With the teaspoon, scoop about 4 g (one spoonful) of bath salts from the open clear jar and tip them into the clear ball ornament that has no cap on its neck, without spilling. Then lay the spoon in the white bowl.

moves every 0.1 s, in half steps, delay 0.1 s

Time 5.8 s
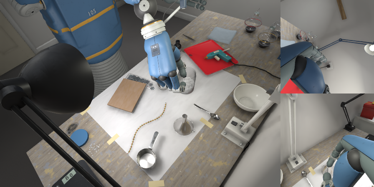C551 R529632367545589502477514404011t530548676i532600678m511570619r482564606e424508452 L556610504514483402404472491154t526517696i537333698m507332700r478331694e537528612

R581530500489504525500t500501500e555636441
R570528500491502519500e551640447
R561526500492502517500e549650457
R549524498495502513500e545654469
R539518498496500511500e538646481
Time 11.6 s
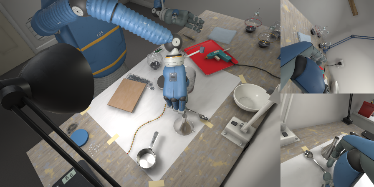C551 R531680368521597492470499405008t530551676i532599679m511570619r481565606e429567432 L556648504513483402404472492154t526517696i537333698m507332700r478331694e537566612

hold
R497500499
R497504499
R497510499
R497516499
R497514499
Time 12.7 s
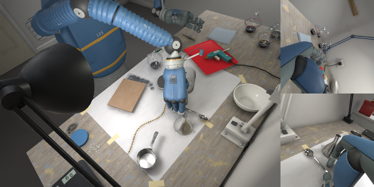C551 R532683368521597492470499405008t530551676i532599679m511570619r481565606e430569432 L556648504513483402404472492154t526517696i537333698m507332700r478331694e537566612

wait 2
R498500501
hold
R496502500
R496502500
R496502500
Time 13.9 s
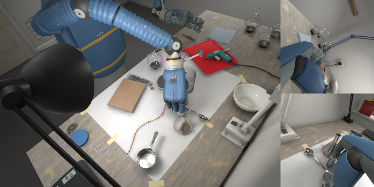C551 R531684368521597492470499405008t530551676i532599679m511570619r481565606e430570432 L556648504513483402404472492154t526517696i537333698m507332700r478331694e537566612

Ri501495500
R496502502t500503500i501495500
Ri500495500
Rt500502500i500495500
Rt499503500i500496500
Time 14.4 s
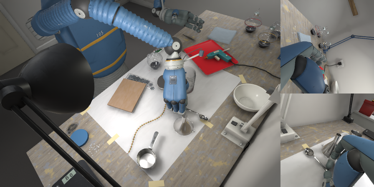C551 R531685368521597492470499405000t530557675i533590678m511570619r481565606e431570432 L556648504513483402404472492154t526517696i537333698m507332700r478331694e537566612

R496502502t499503501i500496501
Rt500503501i501496501
Rt500499500i500500501
Rt500501499i500499498m500500499r500500499
Rt500504499i500496498m500500496r500501496
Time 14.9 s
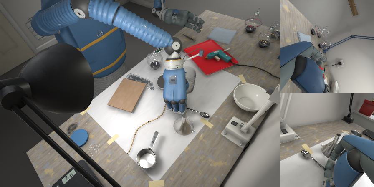C551 R531685368521597492470499405000t530559676i534586679m511570619r481565606e430570432 L556648504513483402404472492154t526517696i537333698m507332700r478331694e537566612

R496500502m500499495r500500495
Rt500503500m500499495r500500495
Rm500500496r500501496
Rm500501497r500501497
Rm500501497
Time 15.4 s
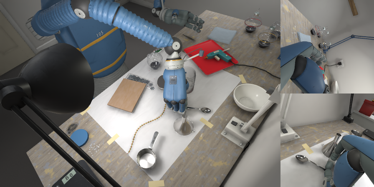C551 R531685368521597492470499405000t530561675i534585678m511569612r481566599e431570432 L556648504513483402404472492154t526517696i537333698m507332700r478331694e537566612

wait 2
R496496500
R496494500
R496482500
R496468502
R498446501500498500500t501503499m500500499r500500499
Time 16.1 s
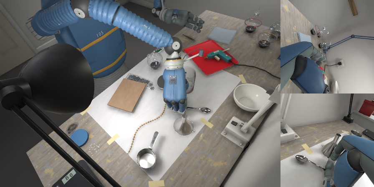C551 R531684368521597492470499405000t529561676i534585678m511570610r481566598e430569432 L556648504513483402404472492154t526517696i537333698m507332700r478331694e537566612

R496428500498496501500m500500498r500501497
R495408498493494503500m500501497r500501497
R491394495488490507500m500501497r500501497e488466512
R490386493482484510500e481464502
R490388491481478512500m500500498e476462495
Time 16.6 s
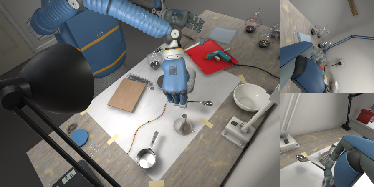C551 R531667367519597489474494404000t530561675i534585679m511571607r481567595e427561435 L556648504513483402404472492154t526517696i537333698m507332700r478331694e537566612

R488402488481470512500m500500499e472458495
R488418483483466512500m500500501r500500501e470458496
R488436481487460510500m500499502
R488450477493458510500m500499503r500499502
R488460477497456508500r500499502
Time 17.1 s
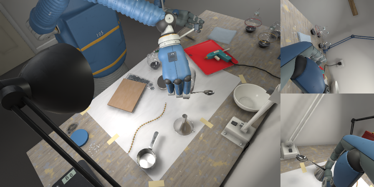C551 R529650364514597480498480402000t530561675i534585679m511570607r481567595e420549435 L556648504513483402404472492154t526517696i537333698m507332700r478331694e537566612

R488468477499456507500m500500502
R489472481498456505500r500500501
R490474482498456505500
R495476485498454505500
R499480487498454505500
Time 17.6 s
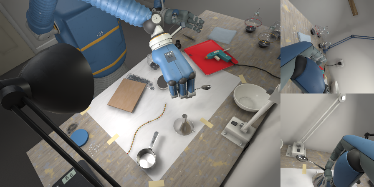C551 R527644360514598483531479407000t530561675i534585679m511570609r481566597e408540429 L556648504513483402404472492154t526517696i537333698m507332700r478331694e537566612

R502482490498454505500
R504484494498456505500
R507486495497456503500
R507488495497458503500
R505490496497462503500
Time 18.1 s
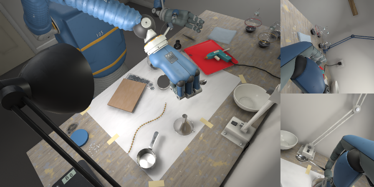C551 R529641358514598485561480423000t530561675i534585679m511570609r481566597e399539419 L556648504513483402404472492154t526517696i537333698m507332700r478331694e537566612

R503492497498468501500
R501494497498478501500
R501494497499486498500
R500494500500492500500
hold
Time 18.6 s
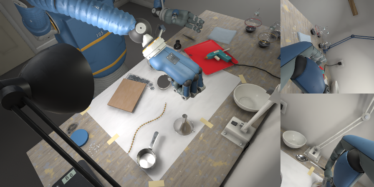C551 R530640357514598486575480437000t530561675i534585679m511570609r481566597e393542410 L556648504513483402404472492154t526517696i537333698m507332700r478331694e537566612

R498496501501498497500
R496496500501500497500m500500499r500500499
R496498500m500501498r500501498
Rm500501497
R496496506499500503500r500501498
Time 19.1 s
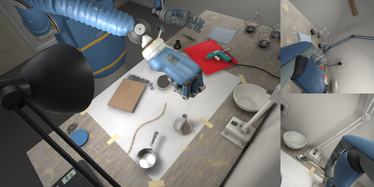C551 R530640357515598487576480438000t530561675i534585679m511571608r481567596e392542409 L556648504513483402404472492154t526517696i537333698m507332700r478331694e537566612

R494492516494500507500
R491484534486500513500
R486476554478500520500e536478558
R483470571470498526500m500500499r500500499e543470579 L496496502
R479468581466498532500e548470590
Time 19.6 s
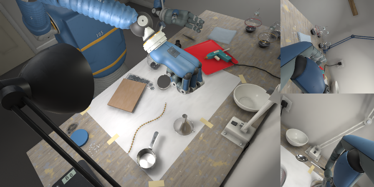C551 R528638363508598479577481439000t530561675i534585679m511571606r481568594e394539415 L556648504514483402404472492154t526517696i537333698m507332700r478331694e537566612

R480468583464498533500m499500500r500499500
R478470584465498535500m500499502r500499502
R483474577465498535500
R488482568465498535500m500500503r500500502
R499492557464500533500r500500502e573530577
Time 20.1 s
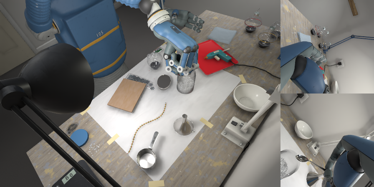C551 R524632378487589455582484445000t530561675i534585679m511570607r481567595e403531436 L556648504514482402404472492154t526517696i537333698m507332700r478331694e537566612

R508504544466500532500e578552553
R518518536465500530500e582568534
R520528531467500530500e583580525
R519538529468500527500e582586519
R518550527471500524500e577592512
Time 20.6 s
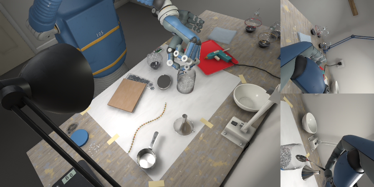C551 R526633385469570436585490448000t530561675i534585679m511571609r481567597e416538448 L556648504514483402404472492154t526517696i537333698m507332700r478331694e537566612

R515556524476500519500e569592503
R513556520480498515500e559588494
R510548518485498511500e551580491
R509540516489498509500e541570493
R508532514e532558493
